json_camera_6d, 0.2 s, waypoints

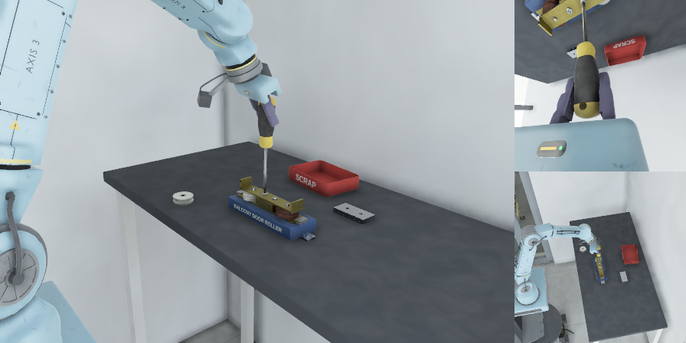R 11 -112 911, 36 78 51, -49 -31 81, 32. Base. Camera 412, 1 -94 -33
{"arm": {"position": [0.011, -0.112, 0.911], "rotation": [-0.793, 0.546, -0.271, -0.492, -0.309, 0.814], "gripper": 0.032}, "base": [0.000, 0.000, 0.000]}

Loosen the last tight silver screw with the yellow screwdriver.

{"arm": {"position": [0.009, -0.106, 0.910], "rotation": [-0.628, 0.606, -0.488, -0.730, -0.243, 0.638], "gripper": 0.000}, "base": [0.000, 0.000, 0.000]}
